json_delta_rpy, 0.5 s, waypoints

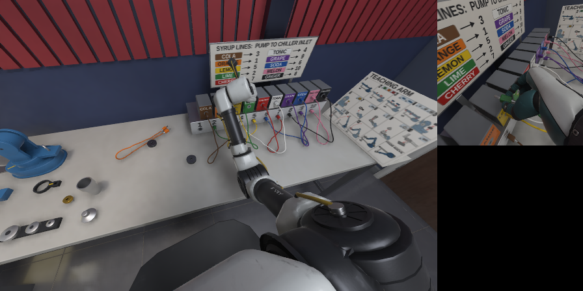R 611 -400 223, 71 0 -71, 3 -100 2, 3, tips 16 34 124, 17 58 125, 7 45 62, -10 43 56, -22 42 51. Base. Head -25 48. Camera 79 -37 600, 58 -28 -76, -42 -91 1

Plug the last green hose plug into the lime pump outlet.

{"arm": {"position": {"x": -46.7, "y": -65.8, "z": -73.1}, "rotation": {"roll": -0.2, "pitch": 11.6, "yaw": -12.8}, "grip": 0.00, "thumb": {"thumb_x": 3.0, "thumb_y": 27.9, "thumb_z": -12.0}, "index": {"index_x": 4.5, "index_y": -27.0, "index_z": -14.0}, "middle": {"middle_x": -0.1, "middle_y": 0.1, "middle_z": -0.2}, "ring": {"ring_x": -0.3, "ring_y": 0.8, "ring_z": -0.2}, "little": {"little_x": -0.1, "little_y": 0.5, "little_z": -0.2}}, "base": {"forward": 0.6, "left": -0.3, "turn_left": -0.1}}
